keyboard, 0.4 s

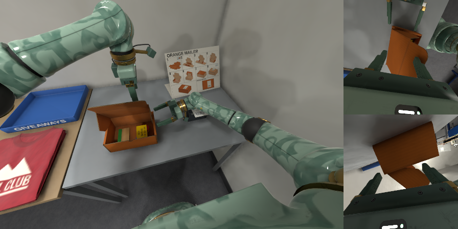R -73 456 383, -93 27 -27, 24 -12 -96, 110. L -143 280 355, -1 100 1, 23 1 -97, 72. Base. Head -16 49. Camera 547, 0 76 65, 100 0 0

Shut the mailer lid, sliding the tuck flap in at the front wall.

R> a16 r1 s8
